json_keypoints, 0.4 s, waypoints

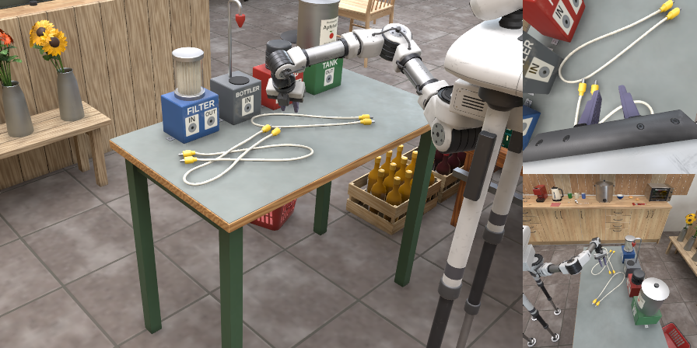R 769 22 124, 19 -52 -83, -93 -37 2, 32. Camera -201 1397 894, 53 -67 -52, -78 -63 2
{"arm": {"points": [746.1, 84.4, 224.1, 792.8, 31.7, 123.6, 744.5, 12.5, 124.6]}}

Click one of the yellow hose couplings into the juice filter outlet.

{"arm": {"points": [811.0, 88.2, 149.5, 844.3, 17.4, 54.8, 792.6, 11.6, 55.3]}}
